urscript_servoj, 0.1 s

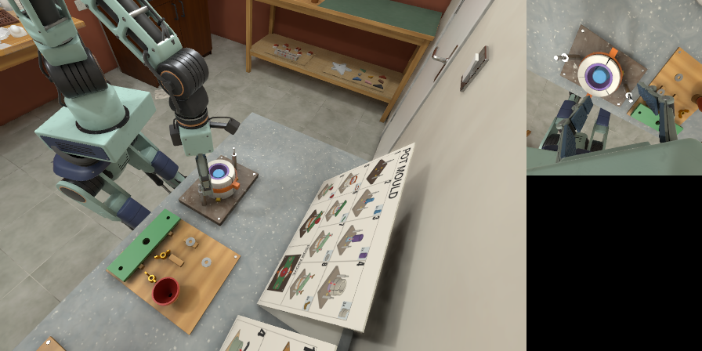R joints 45 14 28 120 -9 48 -39, 400 -129 969, -1 0 -100, 47 -88 -1, 99. Torso joints 343. Base. Camera 602 -495 1482, -8 61 -79, 98 20 6
servoj([0.7779, 0.2507, 0.4909, 2.0904, -0.1533, 0.8429, -0.6873])
rq_move(72)
set_torso([0.343])
set_base([0.000, 0.000, 0.0000])

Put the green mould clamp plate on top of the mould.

servoj([0.9241, 0.2236, 0.4903, 2.1130, -0.1411, 0.8435, -1.0754])
rq_move(95)
